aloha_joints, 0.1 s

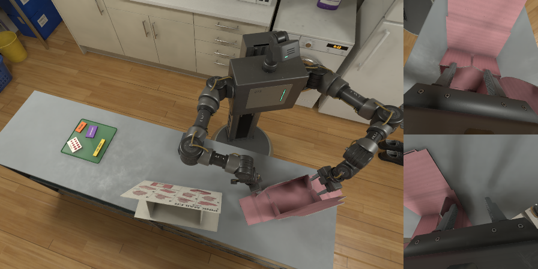R joints 95 31 -95 103 -67 10 67, 518 -121 35, -1 35 -94, -99 -14 -4, 63. L joints 103 30 -100 92 -69 16 73, 577 159 78, 5 -30 -95, 99 14 1, 64. Torso joints 651. Base. Camera 840 -419 1261, -47 4 -88, 13 99 -2
[1.791, 0.526, -1.739, 1.606, -1.202, 0.284, 1.281, 0.58, 1.661, 0.535, -1.659, 1.802, -1.176, 0.179, 1.162, 0.58, 0.651, 0.000, 0.000, 0.000]

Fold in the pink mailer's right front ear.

[1.775, 0.519, -1.752, 1.598, -1.198, 0.274, 1.272, 0.60, 1.659, 0.440, -1.666, 1.671, -1.174, 0.194, 1.129, 0.58, 0.650, 0.000, 0.000, 0.000]
